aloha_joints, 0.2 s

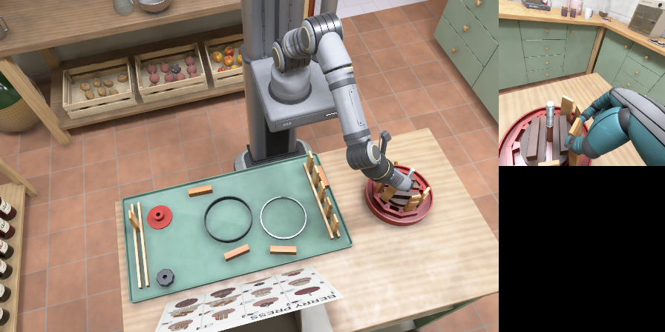R joints -6 32 -2 91 52 51 -50, 518 174 160, -36 35 -86, 82 56 -11, 11, tips 13 23 104, 13 57 105, 5 38 53. Torso joints 585. Base. Camera 941 -304 1128, -51 8 -85, 24 97 -5
[-0.108, 0.558, -0.029, 1.593, 0.901, 0.894, -0.865, 0.14, 0.013, 0.023, 0.104, 0.013, 0.057, 0.105, 0.005, 0.038, 0.053, 0.585, 0.000, 0.000, 0.000]

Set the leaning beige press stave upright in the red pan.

[-0.062, 0.518, -0.010, 1.676, 1.002, 0.844, -0.897, 0.00, 0.014, 0.038, 0.100, 0.015, 0.041, 0.100, 0.005, 0.038, 0.053, 0.585, 0.000, 0.000, 0.000]
